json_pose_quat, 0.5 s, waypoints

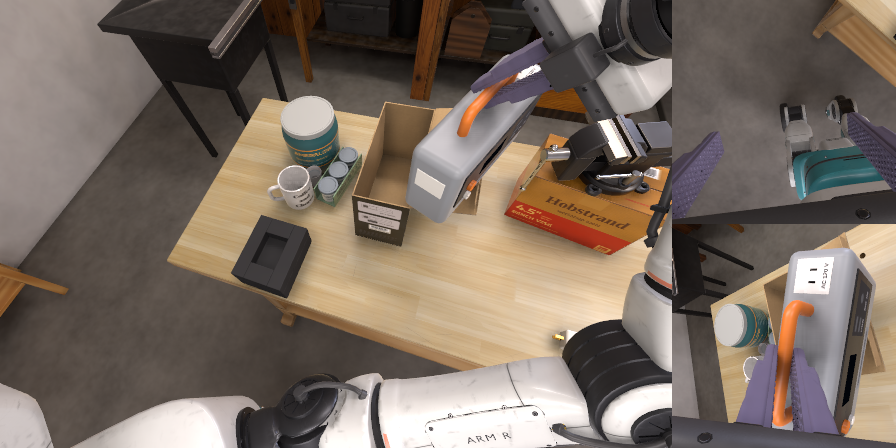R 289 -616 448, 60 1 -80, -76 -30 -57, 14. L 326 155 389, 0 0 -100, 0 -100 0, 128. Camera 62 -317 748, 44 -13 -89, -44 -89 -9
{"right": {"position": [0.289, -0.616, 0.448], "rotation": [0.191, -0.765, 0.562, -0.252], "gripper": 0.014}, "left": {"position": [0.326, 0.155, 0.389], "rotation": [0.000, -1.000, -0.001, 0.001], "gripper": 0.128}}

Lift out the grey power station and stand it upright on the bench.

{"right": {"position": [0.169, -0.634, 0.448], "rotation": [0.158, -0.675, 0.665, -0.276], "gripper": 0.000}, "left": {"position": [0.324, 0.158, 0.388], "rotation": [-0.001, -1.000, -0.001, 0.000]}}
